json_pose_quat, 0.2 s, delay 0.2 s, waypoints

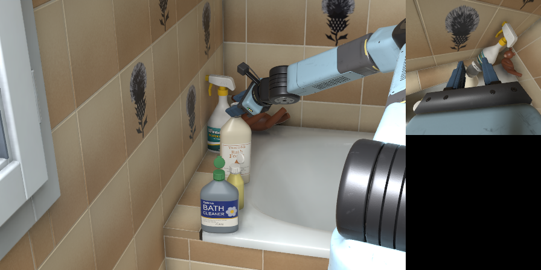R 560 -854 251, 69 -52 -51, -27 -84 48, 39. Camera 216 715 909, 25 -87 -42, -97 -26 -3
{"arm": {"position": [0.560, -0.854, 0.251], "rotation": [0.286, 0.869, -0.025, 0.403], "gripper": 0.039}}

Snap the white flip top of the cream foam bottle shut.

{"arm": {"position": [0.564, -0.851, 0.258], "rotation": [0.355, 0.828, 0.001, 0.434], "gripper": 0.042}}
